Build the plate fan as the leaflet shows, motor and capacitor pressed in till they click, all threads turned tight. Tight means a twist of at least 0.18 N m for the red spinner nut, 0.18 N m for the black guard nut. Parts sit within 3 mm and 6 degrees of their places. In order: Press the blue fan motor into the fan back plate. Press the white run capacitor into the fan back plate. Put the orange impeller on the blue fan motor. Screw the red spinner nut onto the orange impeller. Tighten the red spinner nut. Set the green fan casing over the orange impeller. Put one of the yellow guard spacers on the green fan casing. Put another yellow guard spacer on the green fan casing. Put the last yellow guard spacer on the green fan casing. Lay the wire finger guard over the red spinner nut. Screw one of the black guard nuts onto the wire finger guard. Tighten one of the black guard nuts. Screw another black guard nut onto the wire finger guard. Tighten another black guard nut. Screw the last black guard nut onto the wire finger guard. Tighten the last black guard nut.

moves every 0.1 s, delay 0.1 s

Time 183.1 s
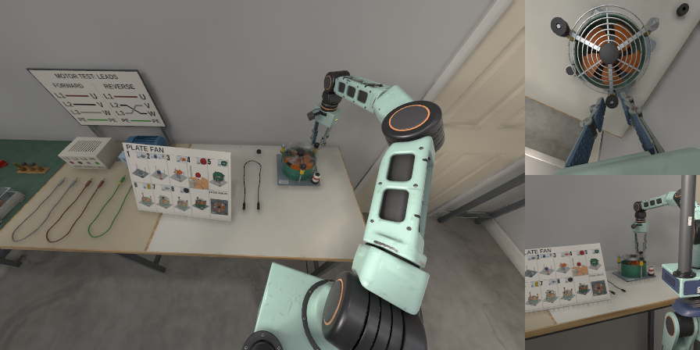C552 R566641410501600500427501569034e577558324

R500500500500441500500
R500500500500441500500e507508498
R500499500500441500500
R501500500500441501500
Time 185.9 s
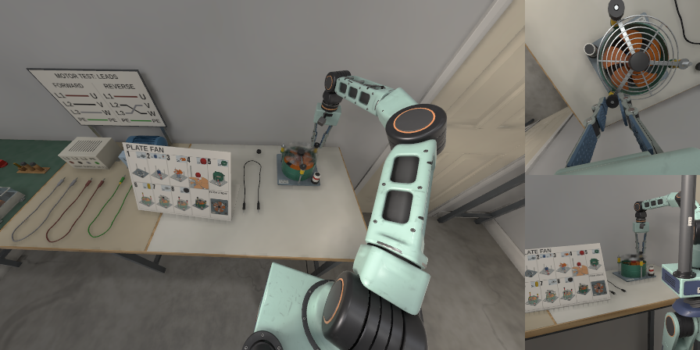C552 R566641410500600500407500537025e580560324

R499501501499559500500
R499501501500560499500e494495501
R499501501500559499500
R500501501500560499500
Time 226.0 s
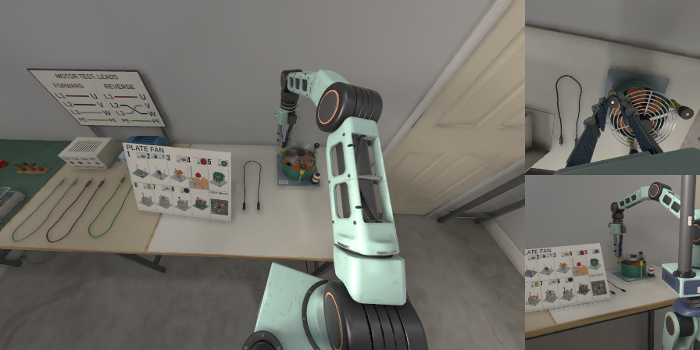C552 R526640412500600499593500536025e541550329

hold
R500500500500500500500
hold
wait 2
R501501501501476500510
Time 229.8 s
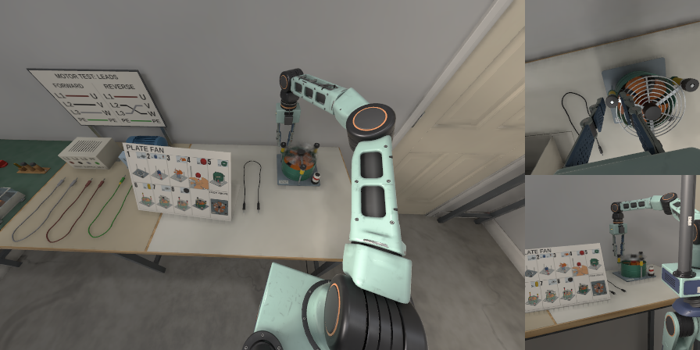C552 R526641412500600499600500501034e561564332

R500501500500550500500e499497500
R499500500500559500500
R500500500500559499500
R500500500500560499500e497494499
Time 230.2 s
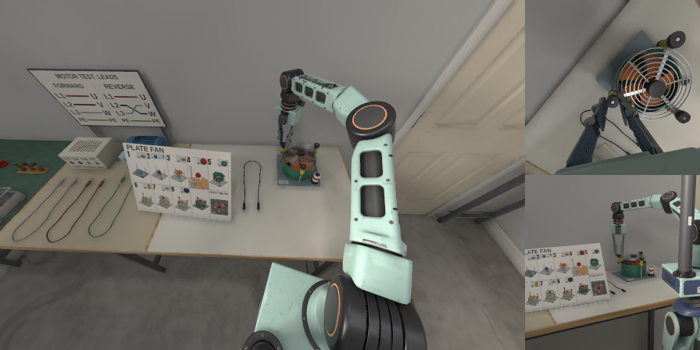C552 R526641412499600499577500436025e561563332

R500500501500559499500
R500501501499559500500
R499501501499559499500
R499501501499560499500e493495500
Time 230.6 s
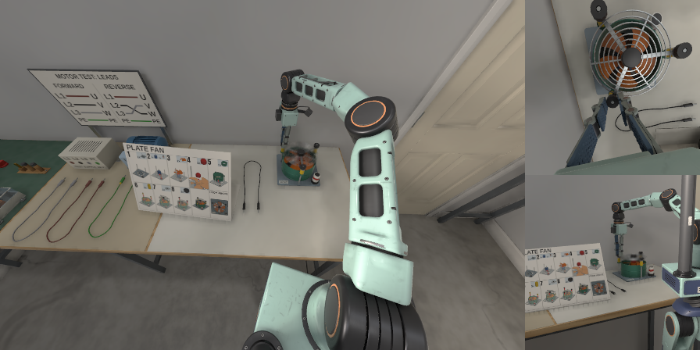C552 R526641412499600500498500400024e560560331

R499501502500560499500
R500501502500559500500
R500501502500559500500
R500501503500560499500e493497500
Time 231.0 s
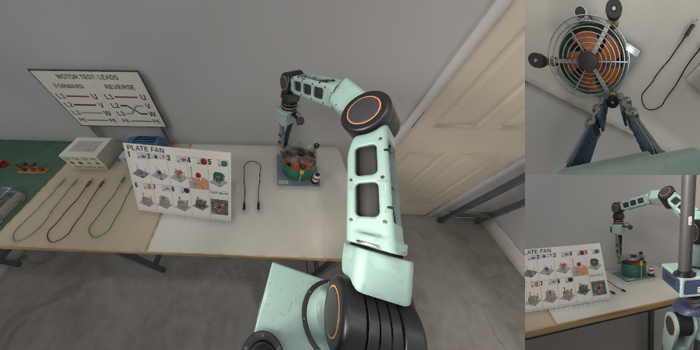C552 R526641412499600500420500439024e557556331

R500501503500560499500
R500501503500559500500
R501501503500559499500
R501501503500560499500
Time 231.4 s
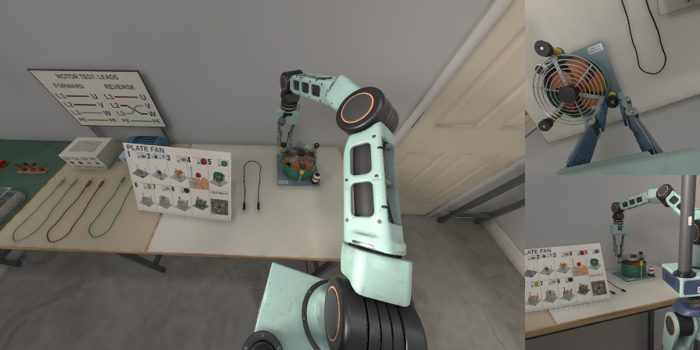C552 R526641412499600500403499524024e554554330

R501501503501560499500e493495499
R501501503501559498500
R502501503500558498500
R502502502500554499500
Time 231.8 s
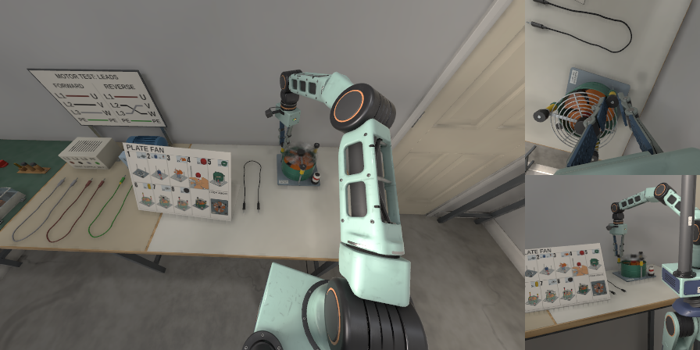C552 R526641412500600500458500591024e550552329

R501501502500549499500
R501502502500544499500
R501502502500540499500
R501502502500535499500e496500500
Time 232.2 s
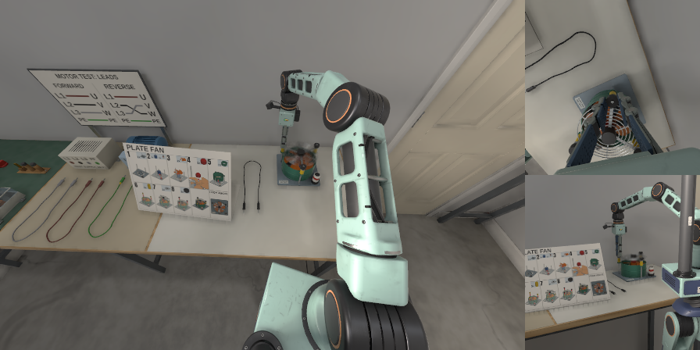C552 R526641412500600500526500596024e546550329

R501502502500530499500
R501502502500518499500
R500501502501508499500
hold
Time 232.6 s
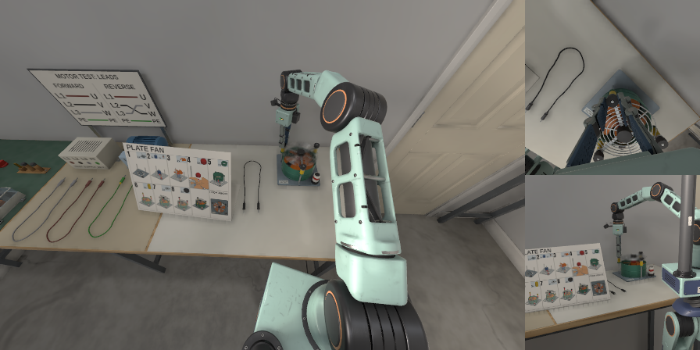C552 R526641412500600499557500582024e544550329

hold
R500500500500500500500
hold
hold
hold
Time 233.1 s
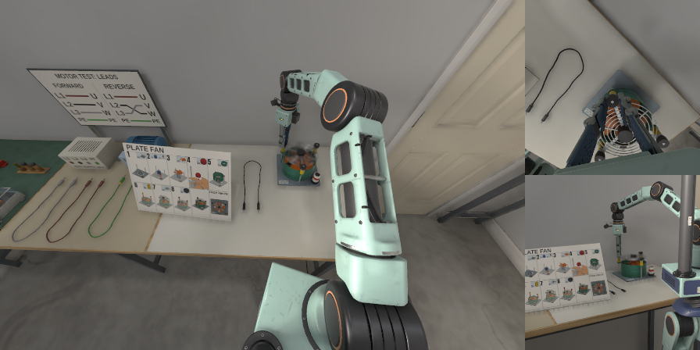C552 R526641412501600500558500582024e544549329

R500500501500500500510
hold
R500501500
hold
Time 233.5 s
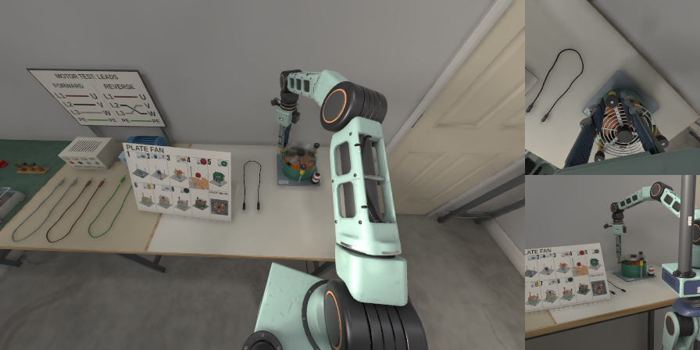C552 R526641412500600500558500582035e544550329

hold
hold
R500489501501487498500
R501478501502473497500
R501471496504465496500
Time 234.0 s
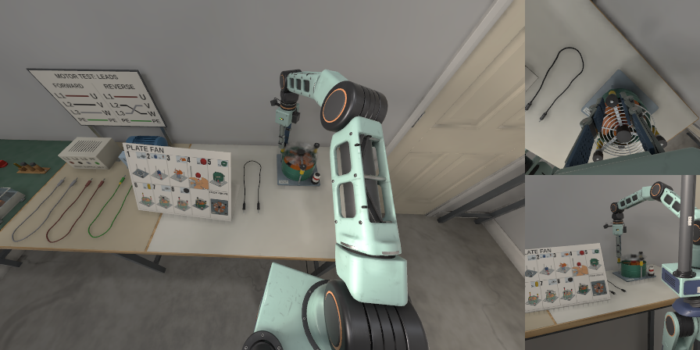C552 R526639412502600500551499586035e544549328

R502471490504462496500
R502474482505460497500
R502479476505461497500e520462469
R502480473505460498500
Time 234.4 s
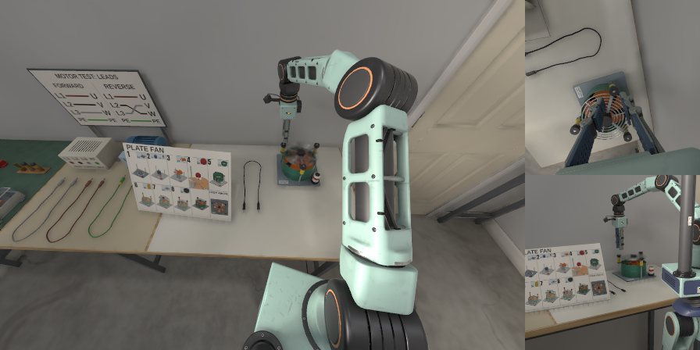C552 R527627408505599509497491600035e547536320

R502482474505462499500
R502487479504469500500
R501491485503478500500
R500495493501489500500
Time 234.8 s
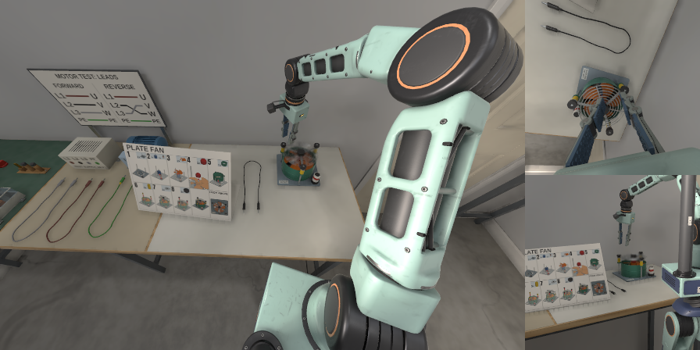C552 R527620397500598519445484582035e556522306

hold
R500501500
hold
hold
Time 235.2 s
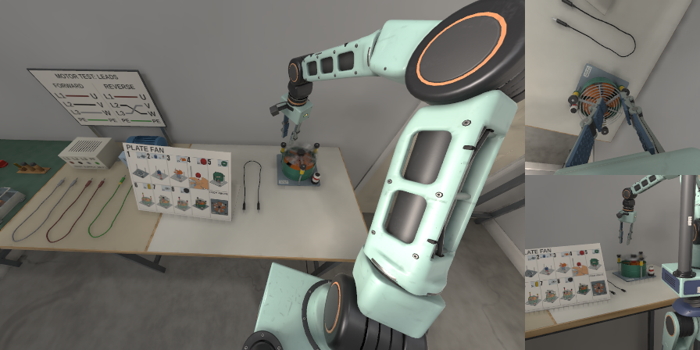C552 R528618395499598520437483576035e557520303

hold
hold
hold
hold
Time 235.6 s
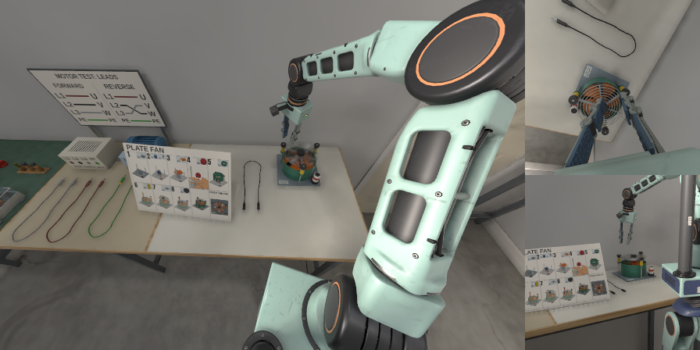C552 R528619395499598520438483576035e557521303

hold
hold
hold
hold
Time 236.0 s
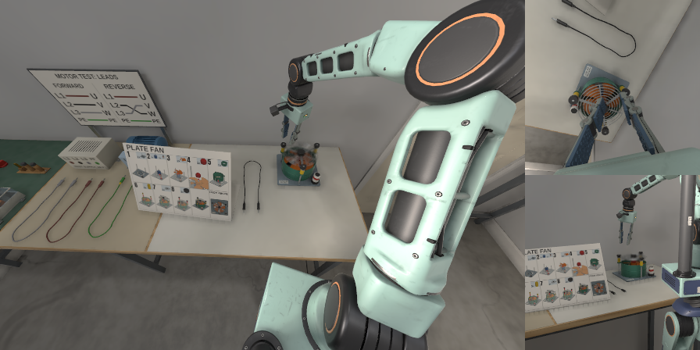C552 R528619395499598520438483576035e557521303

done
